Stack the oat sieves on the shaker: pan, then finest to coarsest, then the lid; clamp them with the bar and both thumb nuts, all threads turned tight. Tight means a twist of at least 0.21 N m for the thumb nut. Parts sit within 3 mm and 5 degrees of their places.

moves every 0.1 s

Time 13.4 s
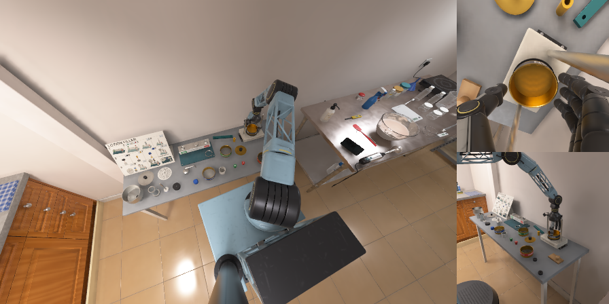C558 R561772486500600501430499571109t500435677i530559679m500567679r470559679e567623404

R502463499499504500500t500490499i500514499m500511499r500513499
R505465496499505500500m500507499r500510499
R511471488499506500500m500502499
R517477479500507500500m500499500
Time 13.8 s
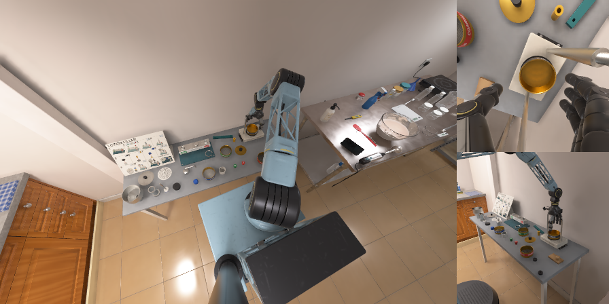C558 R564759482500600500436500577124t500427676i530571678m500575678r470570678e568608402

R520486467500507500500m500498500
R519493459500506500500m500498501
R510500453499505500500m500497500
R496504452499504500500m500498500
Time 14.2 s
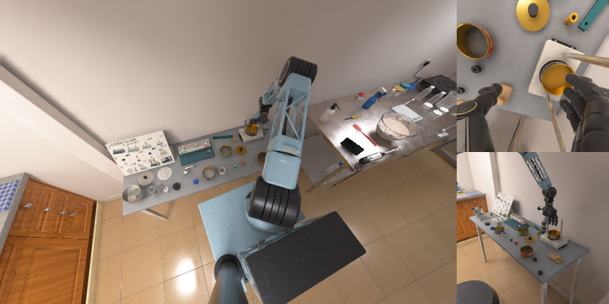C558 R569757465500600501443499582122t500427676i530571678m500572678r470571678e572594398

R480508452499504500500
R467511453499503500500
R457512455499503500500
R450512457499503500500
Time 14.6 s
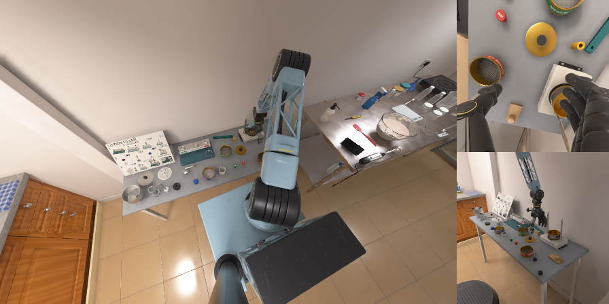C558 R555761446500600501447499585122t500427676i530571678m500571678r470571678e563587398

R447510460499503500500
R445511461499503500500
R445511461499503500500
R445511461499503500500
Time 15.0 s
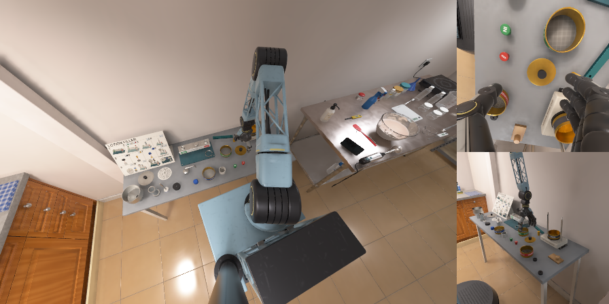C558 R533766429500600500451500587122t500427676i530571678m500571678r470571678e542585399

R445511461500503500500
R446511460500503500500
R446512460500503500500
R446512460499503500500
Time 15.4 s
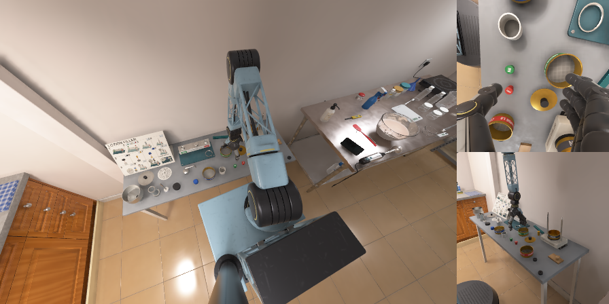C558 R511771413500600500455500589122t500427676i530571678m500571678r470571678e517586398

R445512460499503500500
R445511461500503500500
R446511461500503500500
R446512461500503500500
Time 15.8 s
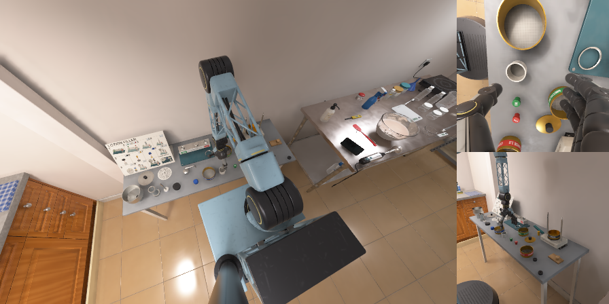C558 R488775396500600500459500591122t500427676i530571678m500571678r470571678e493590392

R448513462500503500500
R450513464500503500500
R458512469
R468511476500502501500
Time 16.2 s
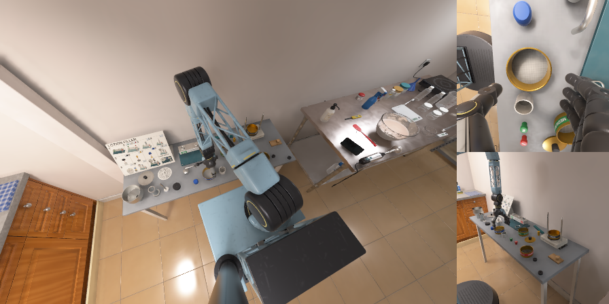C558 R469781382501600500463500593122t500427676i530571678m500571678r470571678e471595381

R479507485
R488504491
R495502496
R498501498499500500500
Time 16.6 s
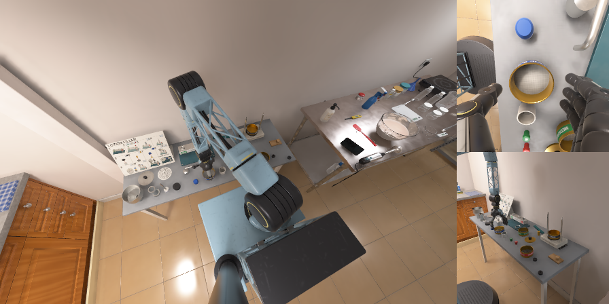C558 R464783379500600500464500593122t500427676i530571678m500571678r470571678e465597378

R500500500
hold
hold
hold
R501505499t500503500i500498500m500497500r500497500
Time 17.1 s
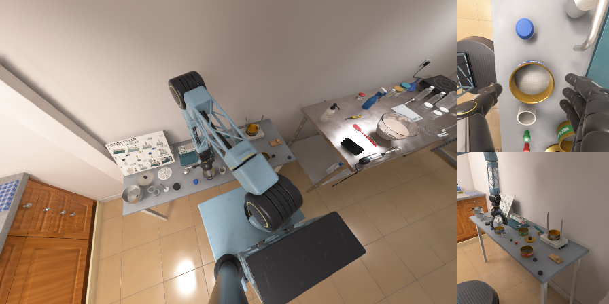C558 R464783379500600500464500593121t500427676i530571678m500571678r470571678e466597378

R502511498t500504500i500496500m500495500r500496500
R502519499t500504500
R500522500t500501500i500501500m500499500r500500499
R500520500t500504500i500499500m500498500r500498500
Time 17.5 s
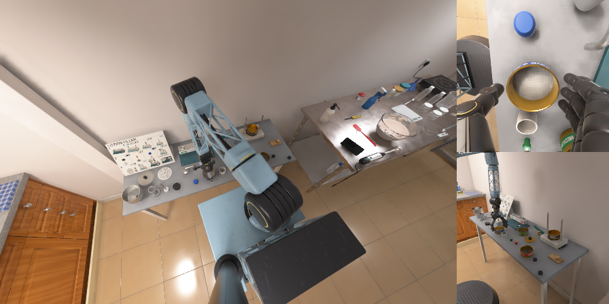C558 R464791378500600499464501593114t500430676i530569678m500567678r470568678e465604379

R500514500t500501500i500498500m500499500r500499500
R501508500i500499500m500498500r500498500
Rt500506500i500497500m500496500r500496500
Rt500499500i500501500m500499500r500499500
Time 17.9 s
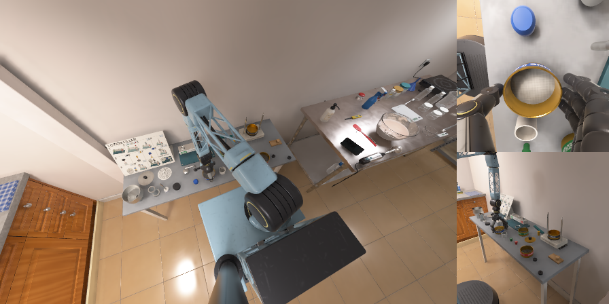C558 R465794378500600500464500593108t500433676i530567678m500565678r470565678e465608380

Rt500499500i500499500m500501500r500501500
Rt500508501i500493501m500492501r500492501
Rt500512502i500492501m500492501r500492501
Ri500492500
Rt500512501i500492500m500492500r500492500
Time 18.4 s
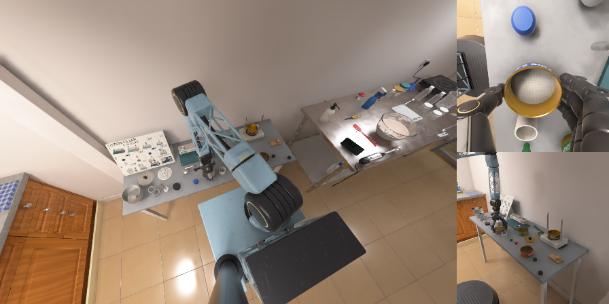C558 R465793378500600500464500593101t500438677i530560679m500562679r470558679e465608380

Rt500512501i500492500r500492500
Ri500492500r500492500
Rt500512501i500492500r500492500
hold
Rt500513500
hold
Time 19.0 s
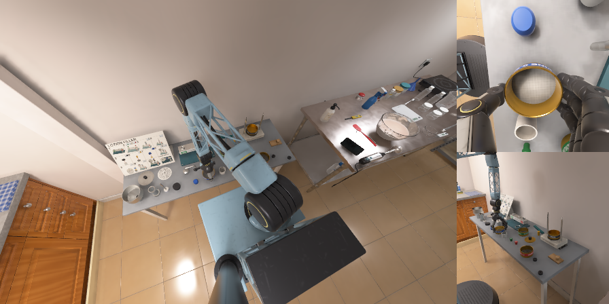C558 R465793378500600499464501593100t500439678i530555679m500562678r470554679e465608380

hold
R500492500
R501483501
R503470506501499500500
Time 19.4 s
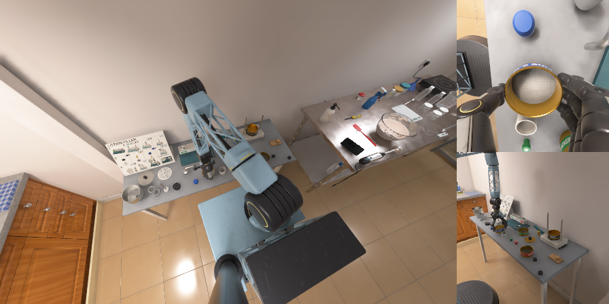C558 R465789379500600500464500593100t500439678i530555679m500562678r470554679e465605380

R508462511
R516463519500498500500
R526470526500497500500
R539478532500496500500
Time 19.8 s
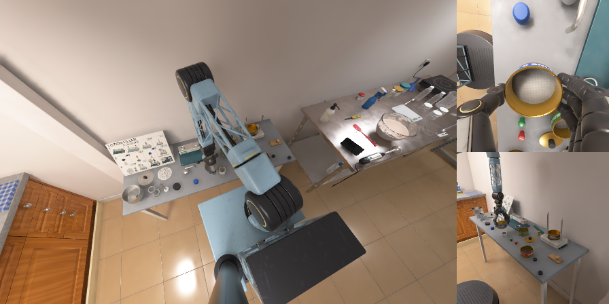C558 R473775387500600500460500592100t500439678i530555679m500562678r470554679e473591381

R549483537500496500500
R555488538499496500500
R556491539500496500500
R556493539500496500500
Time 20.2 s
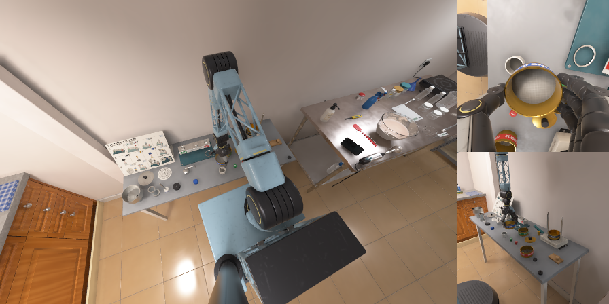C558 R495770403500600500454500589100t500439678i530555679m500562678r470554679e496586391

R556493538500496500500
R556492539500496500500
R556492540500496500500
R555492540500497500500
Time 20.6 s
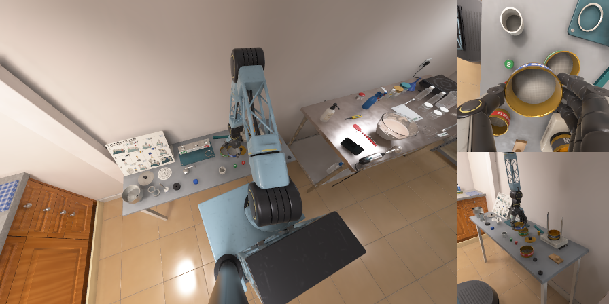C558 R518767420500600499449500586100t500439678i530555679m500562678r470554679e521584398

R554492540501497500500
R554492540501497500500
R554492541501497500500e558504500
R554492542e557507499
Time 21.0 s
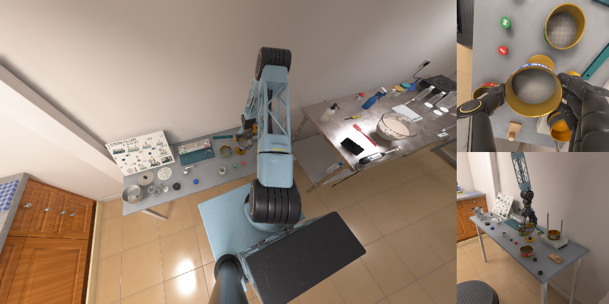C558 R541764437500600500445500584100t500439678i530555679m500562678r470554679e546585399

R553491542500499500500e552508497
R552491542500499500500e547510496
R551492542501499500500e544515496
R545493543
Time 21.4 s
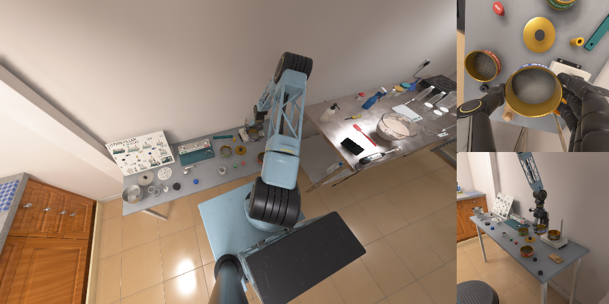C558 R562761455500600500444500583100t500439678i530555679m500562678r470554679e567590398

R536494543
R520496542501499500500
R504499540501497499500
R490504538501494499500
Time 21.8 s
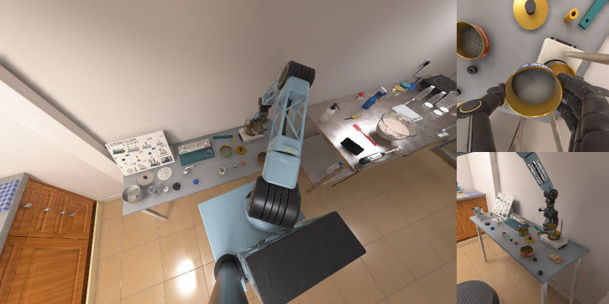C558 R569760472500600500442500581100t500439678i530555679m500562678r470554679e573599399

R481508536501491500500
R480511531501490500500
R483510526501491500500
R488508517501493500500
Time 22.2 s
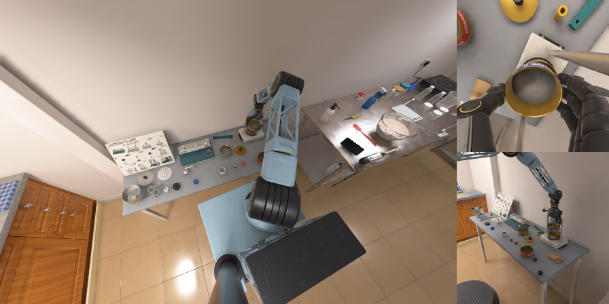C558 R562764484499600500432500573100t500439678i530555679m500562678r470554679e569612402

R493505510501495499500
hold
hold
hold
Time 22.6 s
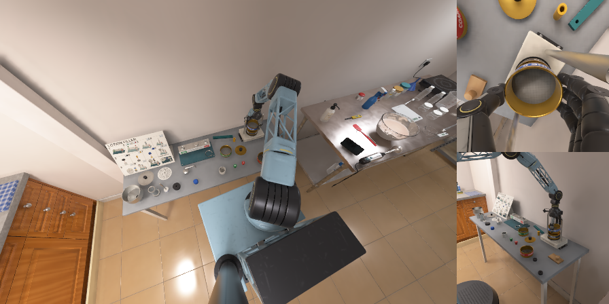C558 R561765486500600500429500571100t500439678i530555679m500562678r470554679e567615403

hold
hold
hold
R500503500
R500506500
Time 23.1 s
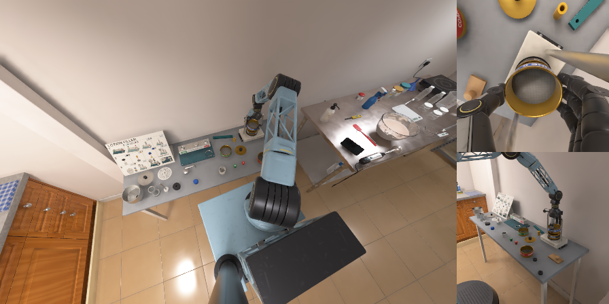C558 R561766486500600501429500571100t500439678i530555679m500562678r470554679e567615403

R500509500
R500509500
R500509499
R499508500
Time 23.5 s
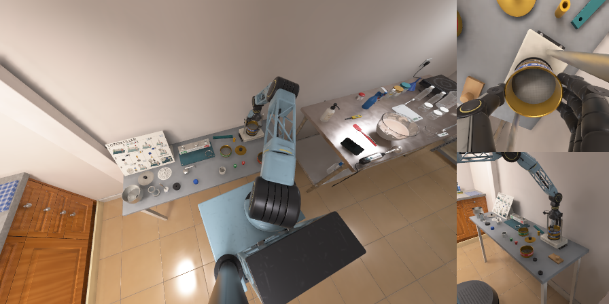C558 R561770486500600501429500571100t500439678i530555679m500562678r470554679e567619404

R500505500
hold
R500501499
hold
Rt500510500i500495500m500493500r500495500
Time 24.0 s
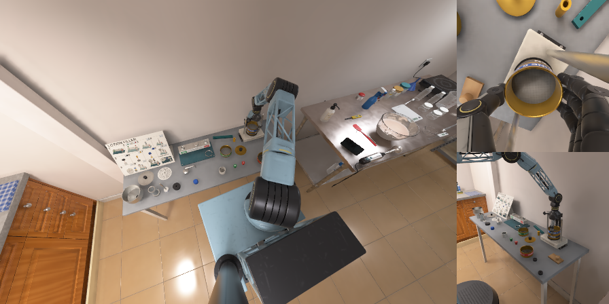C558 R561771486501600500429500571100t500439678i530555679m500562678r470554679e566620404

Rt500503500i500498500m500498500r500498500
Rt500499500i500501500m500501500r500501500
R500499500
R500497500t500499500i500501500m500501500r500501500
R500491500t500499500i500501500m500501500r500501500
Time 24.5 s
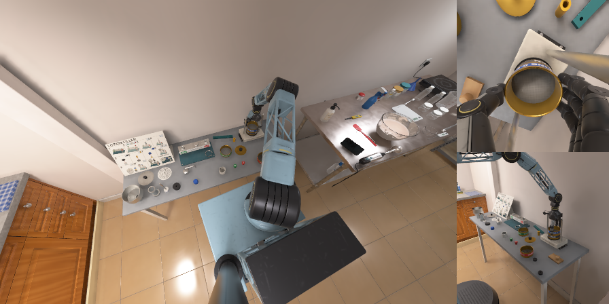C558 R561771486500600501429500571104t500437678i530556679m500564678r470556679e566619404

R500483501t500497500i500503500m500503500r500503500
R499474503t500493500i500509500m500507500r500510500
R497469505500501500500t500489499i500513500m500510500r500514500
R491473505t500491498i500512499r500512499
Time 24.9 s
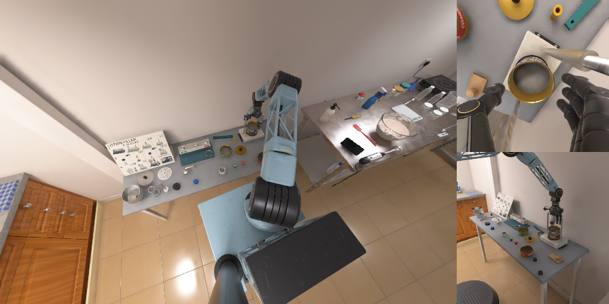C558 R560760488500600501430499571119t500430677i530566679m500572679r470567679e566612403

R483480501499502500500r500507499
R471488492t500498499m500501500
R462492482m500499500e484478499
R458496472m500498500e482475498
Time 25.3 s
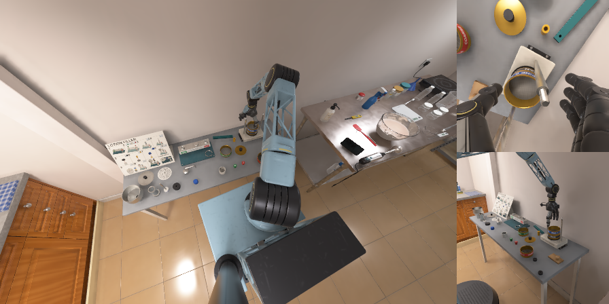C558 R547755483501600501431500572124t500427676i530571678m500574678r470571678e561604403

R460498466e480475498
R461502463m500498500e477476497
R463506462499499501500e476481498
R464512462e475488499
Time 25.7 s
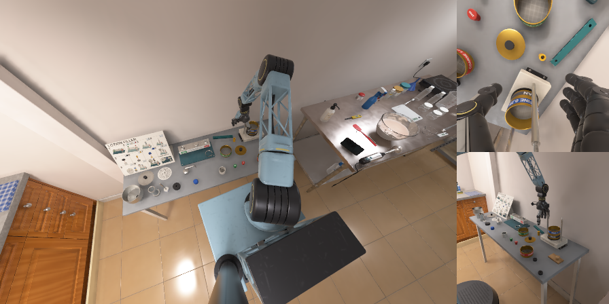C558 R531757467500600500430500572122t500426676i530571678m500572678r470571678e551594402

R466518464e474496501
R466524465499499500500e472503502
R467526466e470508503
R467527466
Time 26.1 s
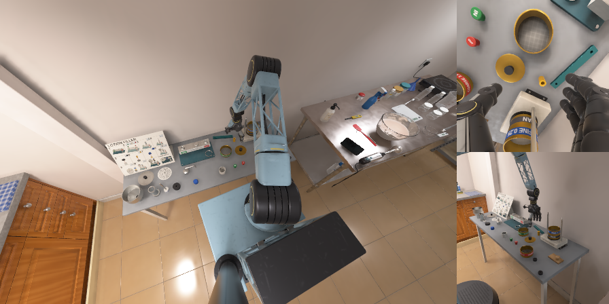C558 R517766453500600500430500571122t500426676i530571678m500572678r470571678e539594402

R468527467
R468527467
R469526468500499500500
R473522472
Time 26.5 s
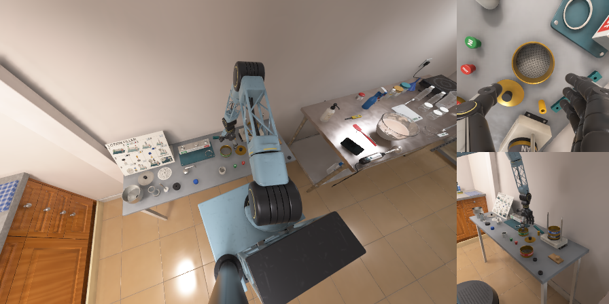C558 R504778439500600500429500571122t500426676i530571678m500572678r470571678e525599403

R478518478
R486512485
R491508490
R496503496
